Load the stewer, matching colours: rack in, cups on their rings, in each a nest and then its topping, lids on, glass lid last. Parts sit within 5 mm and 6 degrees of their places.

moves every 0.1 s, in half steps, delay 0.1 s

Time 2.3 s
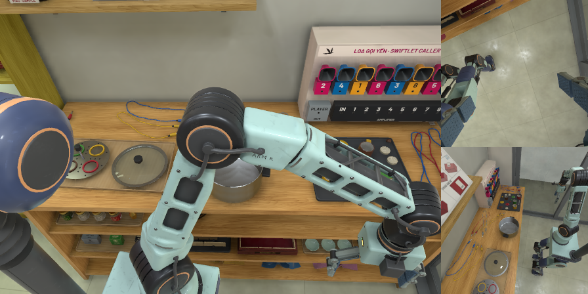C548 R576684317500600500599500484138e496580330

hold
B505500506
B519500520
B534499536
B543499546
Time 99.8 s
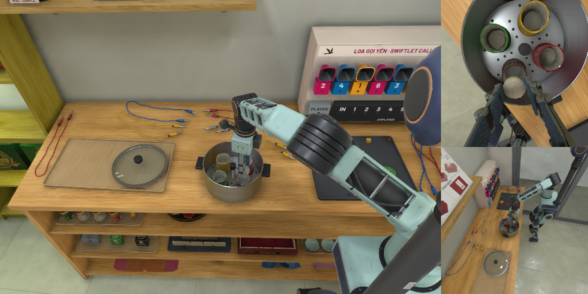C548 R514720424501600500535500594038e543612350

hold
hold
R499520502
R501540503
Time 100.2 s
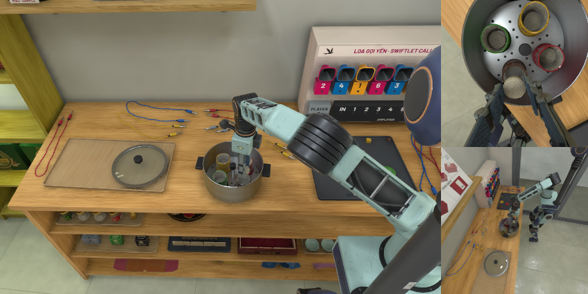C548 R514720424501600500534500594038e543612350

R501548503
R502540501
R500528500
R500520500
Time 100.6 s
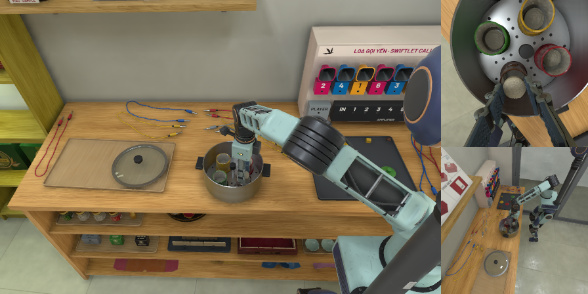C548 R514729424501600500535500594038e542615353

R500512500
hold
hold
hold
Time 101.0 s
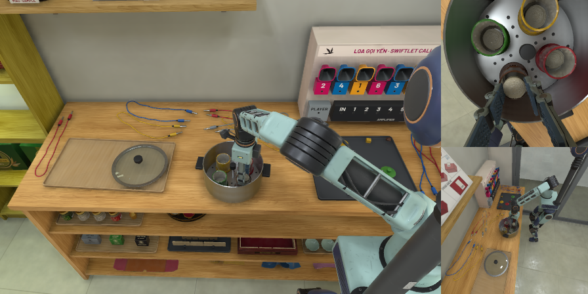C548 R514732424501600500535500594038e541616353

R500498500500500500508
hold
hold
hold
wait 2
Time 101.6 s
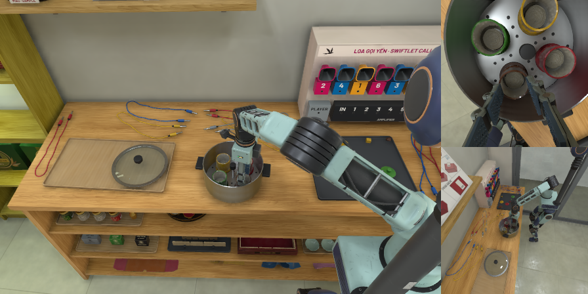C548 R514731424501600500535500594046e541616353

R500490500e498498495
R502470501e504488491
R517450506e517474493
R542436519500498500500e530462499
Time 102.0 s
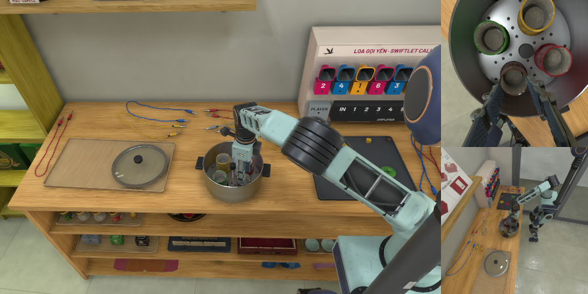C548 R515727424500600500534500594046e541615352

R570444530e535460511
R592468539e535468524
R601490544500498500500e531478536
R606502546e529486541
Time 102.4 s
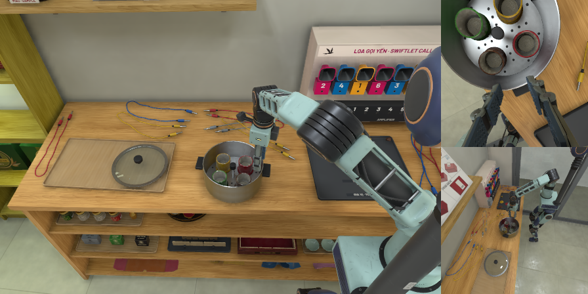C548 R531717431500600500533500594046e548607354

R605508546500498500500e527492545
R603514545
R603516545501498498500
R605514546
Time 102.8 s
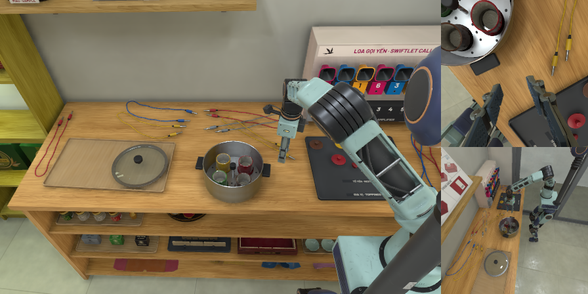C548 R553720442500600500532500595046e555605364

R603514545501498498500e529508555
R605514546e529514555
R603514545500498500500e534514557
R605514546500498500500e539516560
